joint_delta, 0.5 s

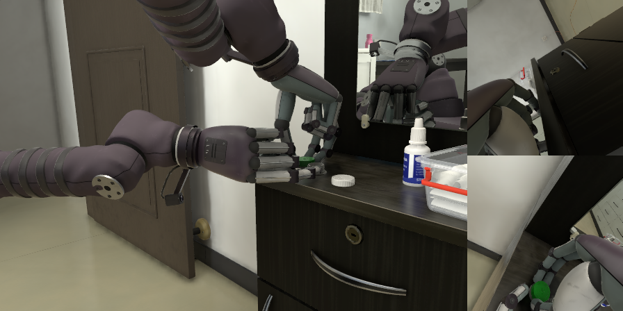R joints 58 46 66 101 -104 56 76, 692 -411 639, 4 1 -100, 87 -49 3, 20, tips 13 24 139, 25 58 139, 8 62 140, -9 37 58, -23 36 52. L joints 2 113 80 75 -144 12 -56, 668 -414 634, 82 -56 -13, 57 83 -1, 39, tips 15 -4 140, 15 -81 141, 7 -35 80, -9 -32 70, -22 -32 62. Torso joints 182. Camera 92 -680 789, 81 54 -21, 55 -84 -4

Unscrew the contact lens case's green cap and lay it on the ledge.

R485500490496495524540485t507539485i496483493m498479491r500500500l500500499 L497497498495505497500501t500500500i500500500m500500500r500500500l500500499
